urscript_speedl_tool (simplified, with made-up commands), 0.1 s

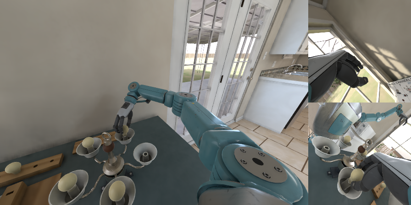R -151 342 414, -10 97 -22, -39 -24 -89, 36, tips 15 20 124, 22 71 125, 4 71 125. L -621 -161 -229, -47 82 33, 67 57 -47, 30, tips 16 -24 124, 21 -69 125, 4 -69 125. Base. Head -54 25. Camera 538, 0 42 91, 100 0 0

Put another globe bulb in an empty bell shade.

right: speedl(in_tool([-0.003, 0.003, 0.007, 0.00, -0.24, 0.93]), a=5)
right: rq_move(198)
right: set_thumb([0.016, 0.012, 0.004])
right: set_index([0.000, 0.000, 0.000])
right: set_middle([0.000, 0.000, 0.000])
left: speedl(in_tool([0.000, 0.000, 0.000, 0.00, 0.00, 0.00]), a=5)
left: rq_move(176)
left: set_thumb([0.000, 0.000, 0.000])
left: set_index([0.000, 0.000, 0.000])
left: set_middle([0.000, 0.000, 0.000])
set_base([0.000, 0.000, 0.00])
set_head([0.00, 0.00])
